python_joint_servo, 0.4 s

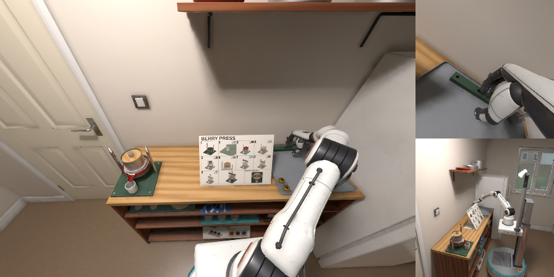R joints 47 55 61 34 47 -87, 691 -504 63, 9 -1 -100, 99 -5 9, 49, tips 22 29 177, 34 99 178, 9 99 178, -14 57 94, -30 56 84. Torso joints 519. Base. Camera 26 146 775, 75 -7 -65, -9 -100 0
arm.servo_j([0.829, 0.964, 1.068, 0.599, 0.820, -1.523])
arm.gripper.move(0.049)
arm.move_thumb(0.022, 0.029, 0.177)
arm.move_index(0.034, 0.099, 0.178)
arm.move_middle(0.009, 0.099, 0.178)
arm.move_ring(-0.014, 0.057, 0.094)
arm.move_little(-0.030, 0.056, 0.084)
torso.move(0.519)
base.move(0.000, 0.000, 0.000)

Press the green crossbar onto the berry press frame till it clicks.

arm.servo_j([0.823, 0.976, 1.051, 0.613, 0.823, -1.534])
arm.gripper.move(0.044)
arm.move_thumb(0.021, 0.033, 0.176)
arm.move_index(0.034, 0.098, 0.178)
arm.move_ring(-0.015, 0.057, 0.094)
arm.move_little(-0.030, 0.055, 0.084)
base.move(0.000, 0.000, 0.001)
